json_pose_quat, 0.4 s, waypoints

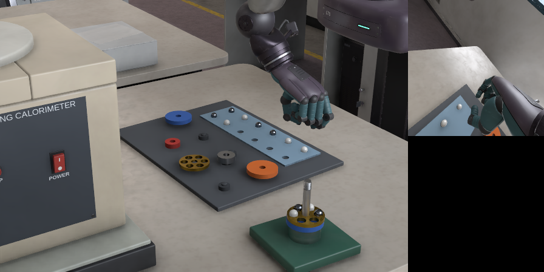R 319 127 72, 0 1 -100, -44 90 0, 9, tips 17 30 106, 18 64 108, 6 43 74, -10 40 66, -21 39 59. Base. Camera 1063 1104 631, -42 -80 -43, -88 47 -1
{"arm": {"position": [0.319, 0.127, 0.072], "rotation": [0.003, -0.226, 0.974, 0.003], "gripper": 0.009, "thumb": [0.017, 0.030, 0.106], "index": [0.018, 0.064, 0.108], "middle": [0.006, 0.043, 0.074], "ring": [-0.010, 0.040, 0.066], "little": [-0.021, 0.039, 0.059]}, "base": [0.000, 0.000, 0.000]}

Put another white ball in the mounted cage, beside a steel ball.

{"arm": {"position": [0.309, 0.116, 0.021], "rotation": [0.001, -0.253, 0.967, 0.002], "index": [0.017, 0.063, 0.108]}}
